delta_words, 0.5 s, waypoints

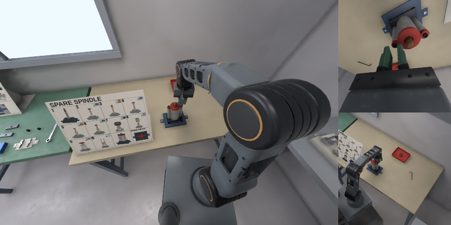R 70 456 409, 0 100 0, -100 0 2, 16. Base. Head 5 54. Camera 633, 0 81 59, 100 0 0

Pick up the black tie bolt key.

R right 110 down 37 away 107 cw 22 open 3 B500500500
